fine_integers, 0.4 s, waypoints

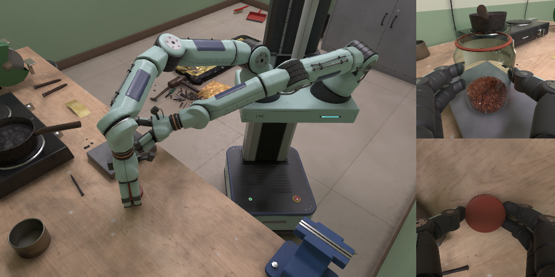R 597 -664 25, -1 0 -100, 98 21 -1, 57, tips 0 -43 176, 15 37 178, -15 37 178. L 410 -711 81, 17 -95 -26, -98 -18 0, 70, tips 0 48 176, 15 -44 177, -15 -45 178. Camera 1214 -473 835, -73 5 -68, 4 100 4
59746,-66377,2523,-19712,-24363,111,5734,0,-4255,17609,1517,3721,17781,-1517,3736,17763,40952,-71098,8060,15455,-12947,11878,7025,0,4810,17628,1517,-4393,17733,-1517,-4536,17785

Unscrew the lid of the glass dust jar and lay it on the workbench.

59662,-66400,1980,-19710,-24379,100,4471,0,-4370,17612,1517,3819,17775,-1517,3839,17764,40935,-71097,8108,15451,-12953,11883,5582,0,2219,17119,1517,-2405,17392,-1517,-2583,17489
